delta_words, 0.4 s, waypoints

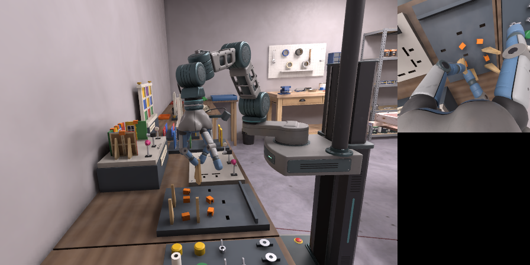R -12 258 671, 4 100 -8, -86 -1 -50, 1, tips 0 -8 156, 111 0 148, 0 12 156, -111 0 148. Base. Camera 402, -1 24 97, 100 5 0

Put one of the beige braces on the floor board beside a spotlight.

R right 13 up 8 away 37 ccw 30 close 1t500524482i489500507m500463470r512500507 B500500500
